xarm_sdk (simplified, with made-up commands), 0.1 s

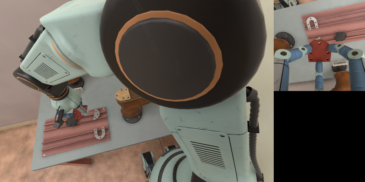R 292 378 239, 0 0 -100, 65 76 0, 44, tips 0 -28 146, 27 15 147, -27 15 147. Base. Head -14 60. Camera 38 193 747, 49 -12 -86, -24 -97 0
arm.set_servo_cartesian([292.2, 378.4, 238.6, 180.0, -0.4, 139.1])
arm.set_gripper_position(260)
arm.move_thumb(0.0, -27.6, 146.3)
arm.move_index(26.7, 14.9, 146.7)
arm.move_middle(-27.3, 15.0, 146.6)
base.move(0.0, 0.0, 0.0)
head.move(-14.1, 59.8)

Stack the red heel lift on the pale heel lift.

arm.set_servo_cartesian([295.1, 357.2, 253.6, 180.2, -0.2, 130.1])
arm.set_gripper_position(171)
arm.move_thumb(0.0, -17.5, 142.6)
arm.move_index(13.0, 6.8, 140.8)
arm.move_middle(-13.3, 7.2, 141.5)
base.move(-0.2, 0.0, 0.0)
